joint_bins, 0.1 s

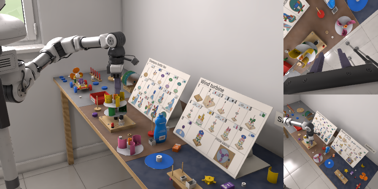R joints -27 104 74 109 71 99 -36, 620 -228 243, -1 -2 -100, -77 -64 2, 42. Torso joints 595. Base. Camera -275 -1141 698, 71 61 -35, 65 -76 0

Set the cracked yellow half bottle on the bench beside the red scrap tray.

120 128 124 126 128 133 142 77 128 128 128 128
